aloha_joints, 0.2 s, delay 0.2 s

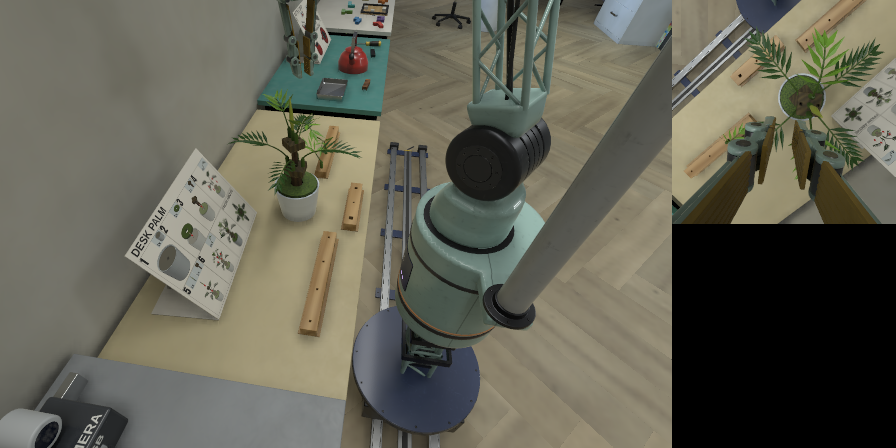R joints 37 13 120 0 48 11, 475 -335 1215, -2 1 -100, 74 67 -1, 23. Torso joints 193. Base. Camera 251 574 1583, 9 -68 -72, -99 -15 2
[0.643, 0.235, 2.093, -0.005, 0.842, 0.198, 0.13, 0.193, 0.000, 0.000, 0.000]

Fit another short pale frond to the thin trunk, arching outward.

[0.760, 0.339, 1.988, -0.055, 0.868, 0.282, 0.13, 0.193, 0.000, 0.000, 0.000]
